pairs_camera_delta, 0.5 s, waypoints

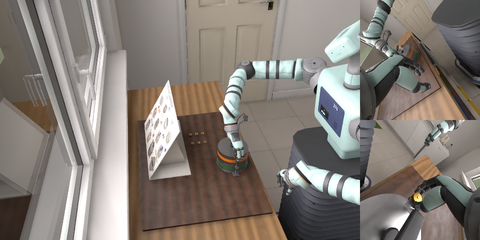R 250 157 1474, 4 79 61, 20 59 -78, 20, tips 12 24 104, 21 56 105, 5 56 105. L 394 256 1268, 4 79 61, 23 59 -78, 30, tips 13 -18 105, 20 -60 105, 5 -61 105. Base. Camera 1954, -4 -79 -61

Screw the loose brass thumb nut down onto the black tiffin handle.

R: position x=+0 y=+0 z=+0 rotation rx=+2.6 ry=+43.9 rz=+33.6 grip=-15 thumb thumb_x=+3 thumb_y=+5 thumb_z=-1 index index_x=-1 index_y=-4 index_z=-1 middle middle_x=+0 middle_y=-2 middle_z=-1 | L: position x=+0 y=+1 z=-1 grip=+1 thumb thumb_x=+0 thumb_y=+0 thumb_z=+0 index index_x=+0 index_y=+0 index_z=+0 middle middle_x=+0 middle_y=+1 middle_z=+0 | base forward=+0 left=+0 turn_left=+0.0
